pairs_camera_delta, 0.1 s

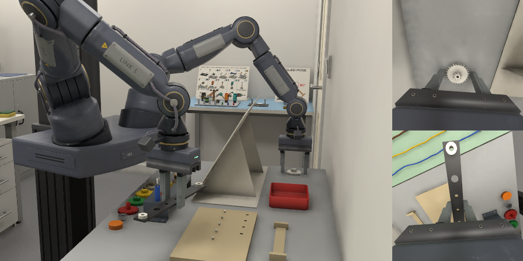R -50 153 994, -1 98 21, -86 -11 49, 27. L 343 139 1595, 0 98 20, -97 -5 22, 67. Base. Camera 1257, 1 -98 -21

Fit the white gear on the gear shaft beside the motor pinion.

R: position x=+0 y=+0 z=+0 rotation rx=+0.0 ry=+0.0 rz=-0.1 grip=-27 | L: position x=+1 y=+1 z=+0 grip=-20 | base forward=+0 left=+0 turn_left=+0.0
